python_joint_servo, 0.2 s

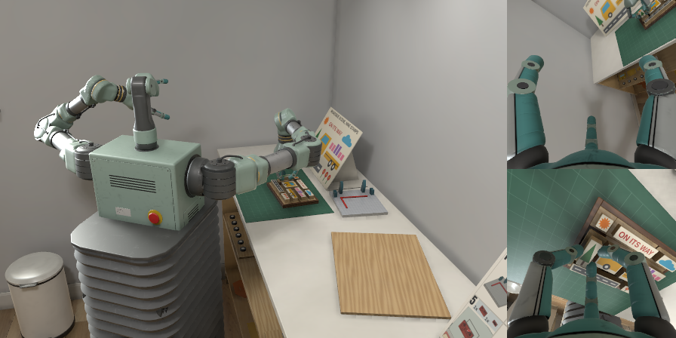R joints 87 34 -82 71 -133 115 -37, 609 -256 48, 2 0 -100, -82 -57 -1, 24, tips 0 -22 147, 16 10 146, -16 9 146. L joints 84 63 -33 140 -126 90 -99, 438 191 364, 77 -52 -37, -64 -64 -42, 142, tips 0 82 147, 71 -41 147, -71 -41 147. Torso joints 255. Base. Camera -1076 -716 846, 86 31 -40, 33 -94 -1
right.servo_j([1.520, 0.591, -1.440, 1.231, -2.324, 2.008, -0.637])
right.gripper.move(0.024)
right.move_thumb(0.000, -0.022, 0.147)
right.move_index(0.016, 0.010, 0.146)
right.move_middle(-0.016, 0.009, 0.146)
left.servo_j([1.469, 1.094, -0.572, 2.435, -2.192, 1.577, -1.731])
left.gripper.move(0.142)
left.move_thumb(0.000, 0.082, 0.147)
left.move_index(0.071, -0.041, 0.147)
left.move_middle(-0.071, -0.041, 0.147)
torso.move(0.255)
base.move(0.000, 0.000, 0.000)

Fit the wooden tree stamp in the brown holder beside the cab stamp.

right.servo_j([1.554, 0.506, -1.510, 1.027, -2.270, 2.084, -0.806])
right.gripper.move(0.020)
right.move_thumb(0.000, -0.020, 0.146)
right.move_index(0.016, 0.008, 0.145)
right.move_middle(-0.016, 0.007, 0.145)
left.servo_j([1.467, 1.095, -0.572, 2.434, -2.192, 1.575, -1.732])
base.move(0.000, 0.000, 0.001)
